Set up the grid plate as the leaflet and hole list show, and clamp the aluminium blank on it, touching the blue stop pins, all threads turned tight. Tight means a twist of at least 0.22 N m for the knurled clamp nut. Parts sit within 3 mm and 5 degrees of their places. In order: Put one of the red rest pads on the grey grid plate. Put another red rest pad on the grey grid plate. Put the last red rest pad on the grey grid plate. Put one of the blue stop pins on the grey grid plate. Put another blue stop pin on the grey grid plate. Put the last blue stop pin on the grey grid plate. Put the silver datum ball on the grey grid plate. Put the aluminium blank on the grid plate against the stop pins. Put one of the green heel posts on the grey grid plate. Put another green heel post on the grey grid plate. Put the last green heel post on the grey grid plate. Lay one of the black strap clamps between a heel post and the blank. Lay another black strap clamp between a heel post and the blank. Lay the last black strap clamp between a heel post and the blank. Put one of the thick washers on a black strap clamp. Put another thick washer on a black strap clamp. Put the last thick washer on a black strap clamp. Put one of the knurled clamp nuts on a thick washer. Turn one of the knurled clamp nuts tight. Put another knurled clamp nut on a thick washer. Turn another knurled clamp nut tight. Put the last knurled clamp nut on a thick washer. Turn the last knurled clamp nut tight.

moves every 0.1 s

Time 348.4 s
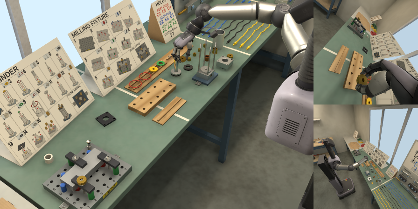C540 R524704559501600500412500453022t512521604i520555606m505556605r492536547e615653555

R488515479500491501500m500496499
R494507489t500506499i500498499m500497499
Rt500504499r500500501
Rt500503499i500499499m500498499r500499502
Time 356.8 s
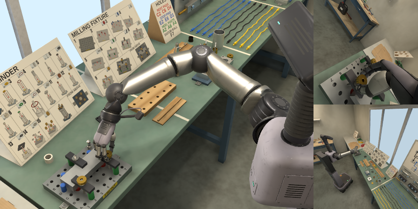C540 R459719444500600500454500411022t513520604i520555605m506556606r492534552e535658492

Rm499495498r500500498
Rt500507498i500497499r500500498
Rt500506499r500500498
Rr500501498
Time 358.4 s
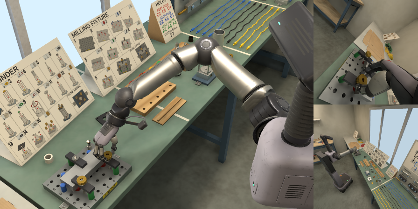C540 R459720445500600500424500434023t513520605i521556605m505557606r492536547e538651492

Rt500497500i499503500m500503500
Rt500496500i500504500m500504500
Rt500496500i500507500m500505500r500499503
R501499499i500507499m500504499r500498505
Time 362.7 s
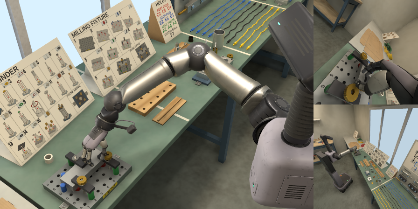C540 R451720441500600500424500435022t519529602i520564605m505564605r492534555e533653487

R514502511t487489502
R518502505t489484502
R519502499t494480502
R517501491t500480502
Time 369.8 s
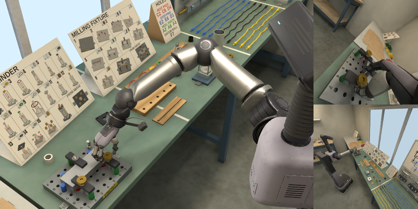C540 R459721445500600500424500435033t512516605i520562605m505563605r492534555e538652492

Rt500508500i500491500m500491500
Rt501506498i499498499m500499499r500500499
Rt502516494i498495497m500495496r500500498
Rt503526490i498489496m500490495
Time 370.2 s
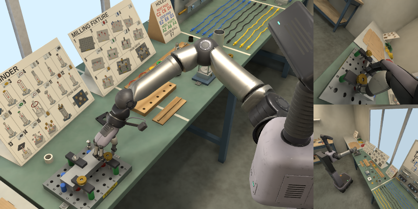C540 R459721445500600500424500435023t513522604i520558605m505558605r492534555e538652492

Rt503525490m500489495r500500497
Rt503525490i498486496m500487495
Ri498486496r500500498
Rr500500498
Rr500500498
hold
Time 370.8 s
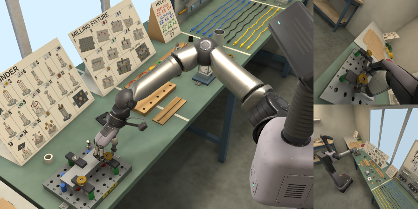C540 R459721445500600500424500435021t513524604i520557605m506558604r492534550e538652492

R500498499500504500500t502518494i498491498m499490497r500500498
R500498499500509500500t502517495r500501498
R500498498500518500500m499491497
R500499497500528500500t502519494i498489497m500490497
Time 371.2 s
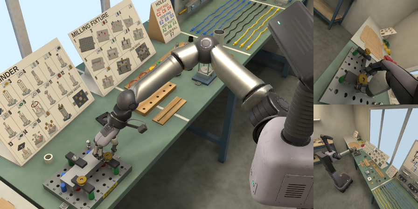C540 R459721445501600500417500445022t511522604i520557605m505557605r492535548e538649491

R501500497500536500500t504523492i498489497r500501499e490437443
R501500498500538500500t506525490i498489496m500489496
R501499500500538500500t509527489i499489496r500501499
R501499502500540500500t512527490r500501499
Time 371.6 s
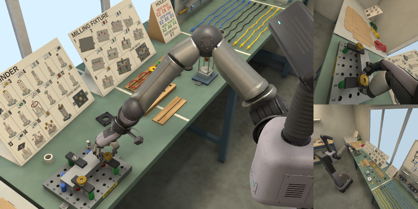C540 R459722444501600500401501484020t505524603i520555604m506558605r492536547e534628468

R500498502501545500500m499487495
R500498502501549500500t514525491
R500498501501550501500
R500498501501548501500t515525490i497489497
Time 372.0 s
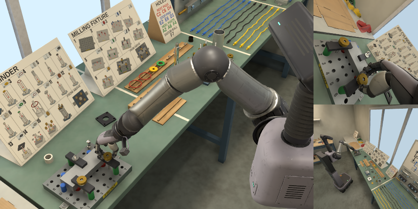C540 R459721445501600500407501536019t505524603i522555604m505557605r492536547e532623433

R501498500500543500500e498509470
R501498500500538500500t516526490e496507489
R501499499500534500500e494506501
R501499499500532500500t518526489i496488496e492507507
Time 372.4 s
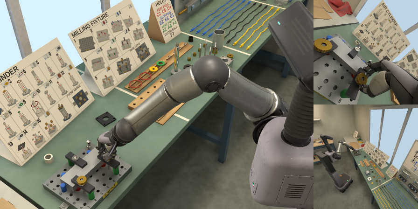C540 R459721445500600499431501572017t505526603i523556605m505555604r492536547e532626425

R500499498500531500500t519525489i495486495m500490496e490508511
R498498497500530500500i496484494m500494497e489510511
R496498496500529500500e488511512
R496498495500527500500t508521491i498487496m500495498e488512509
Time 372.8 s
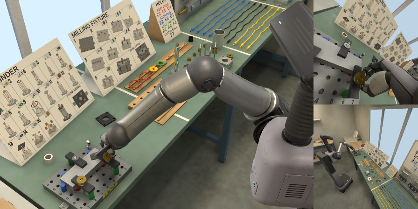C540 R460722446501600500459500591011t505528602i521556605m505549602r492536547e528629429

R496498496500521500500t509524490i497484495m500493498
R496498496500515500500
hold
Rt513520493
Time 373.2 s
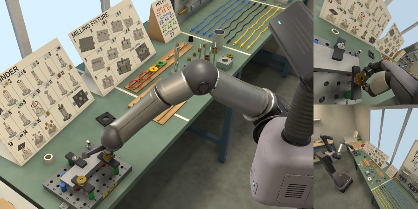C540 R460722446500600500475500597007t501533600i522555605m505549603r492536547e526632429

Rt513517494i496486496
Rt513515495i497487496m500494498
Rt512511497i497488497m500496499
Rt510507498i498490497m500498499
Rt509503500i498493498m500501500r500500501
Rt509492503i499501499m500508502r500499504
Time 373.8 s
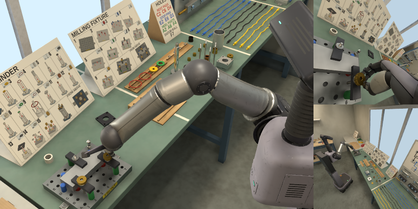C540 R460721446501600500476500597003t502536600i520555605m505549603r492536547e526632429

Rt509482504i500508500m500514502r500498505
Rt509479504i500509500m500515502r500499505
Rt511478504i500509500r500499505
Rt512484501i500504500r500499504
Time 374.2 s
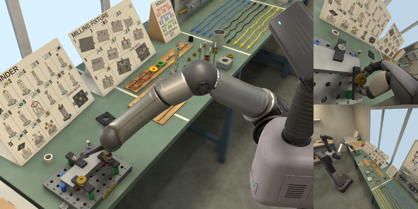C540 R459721444500600500476500597034t509517604i520563605m505564605r492535553e526632429

R501500500500500500500t504495500m500501500
Rt501501500
Rt498504500
hold
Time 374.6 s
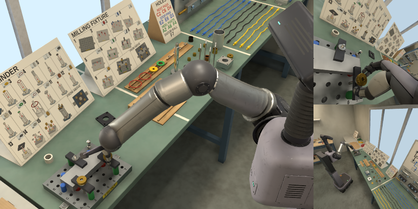C540 R459721445500600500476500597040t513512604i520565605m505565605r492534555e526632429

hold
hold
hold
R500499500
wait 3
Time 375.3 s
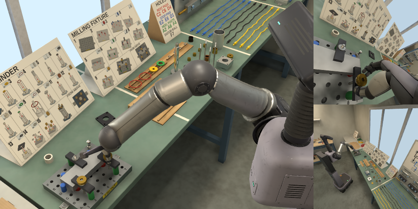C540 R459721445500600500476500597038t513514604i520565605m505565605r492534555e526632430

Rt500501500i500498500m500499500
Rt500510500i500490500m500490500
Rt500512500i500488500m500488500
Rt500511500i500489500m500489500
Rt500503499i500499499m500500499
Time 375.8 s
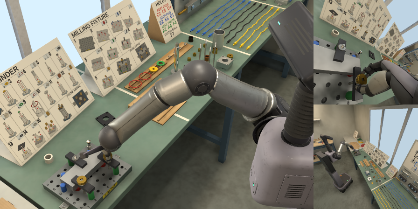C540 R459721445500600500476500597023t513520605i520556606m505556606r492534555e526632430

Rt501512496i499496498m500498497r500501498
Rt502521493i498492497m500493496r500500497
R501499500t502522492i498490497m500492496
Rt502523492i499488496m500489496r500500498
Rr500500498
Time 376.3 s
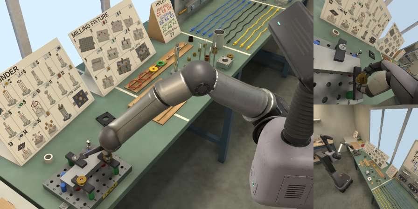C540 R459721445500600500476500597021t513522604i520556605m505556604r492534552e526632429

Rt502522493r500500498
Ri498489497r500500498
hold
Rm499490497r500500498
hold
R501499500500501500500
R501499500500503500500r500501499
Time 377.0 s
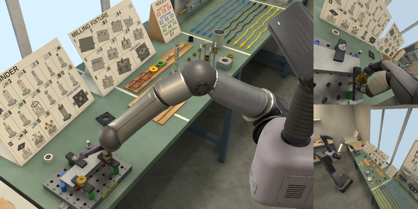C540 R459721445500600500476500597021t513522604i520556605m505556605r492534549e526632430

R501499500500507500500
R501499500500511500500
R501499500500515500500
R502499500500518500500t503523492r500501499
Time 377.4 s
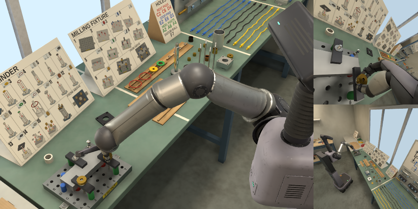C540 R459721445500600500489500599021t511522604i520555605m505556605r492535548e524634429

R502499500500519500500
R502499500500519500500
R502499500500516500500
R502499500500513500500t508523492
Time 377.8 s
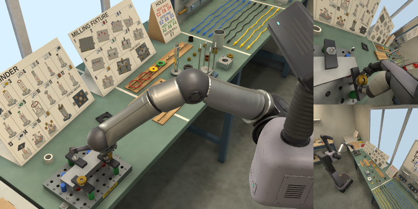C540 R458721445500600500508500600021t508522604i521555605m505556605r492536547e522637429

hold
Rt510523492
R502499500500502500500
hold
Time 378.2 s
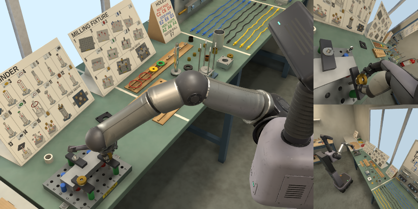C540 R459721445500600500513500599020t509522604i521555605m504555605r492536547e521639428

Rt510523492i497488496
hold
Rt507516496i498492498m500494498
Rt502504500i500498500m500499500
Rt500499500i501501500m500501500
Rt500498500i501502500m500503500
Rt500497500i500504500m500504500
Rt501495500i500506500m500506500r500500501
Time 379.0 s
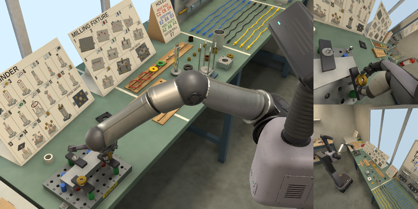C540 R459721445500600500514500599027t508519604i521559605m505558605r492536547e521639429

Rt503493500i500506500m500507500r500499504
Rt503496500i500505500r500498505
Rt503498500m501503500r500498506
Ri499501500
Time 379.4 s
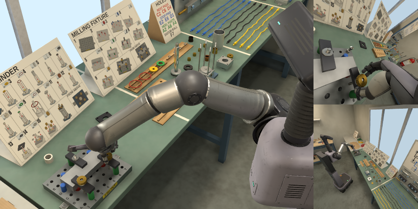C540 R459721445500600500514500599038t511514604i521564605m505564605r492534553e521639429

Rr500500503
Rt501500500
hold
Rr500500501
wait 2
R501491501
R502482504500498500500t500499500i500501500m500501500
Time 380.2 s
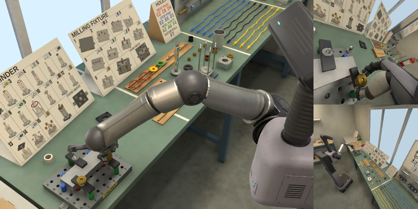C540 R459721445500600500514500599038t512514604i520564605m505564605r492534556e521639429

R503469515500492500500e513476512
R505460528500485500500e521466520
R508456545500477501500m500501500e529458530
R510457558500470500500e535457538
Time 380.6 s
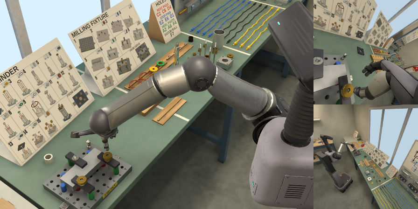C540 R460709453500600500500500600039t512513604i520565605m506565605r492534556e527629434

R512459566500466500500e539460546
R512461569500464500500e541467554
R512463571501463500500e544475561
R512466572501463500500
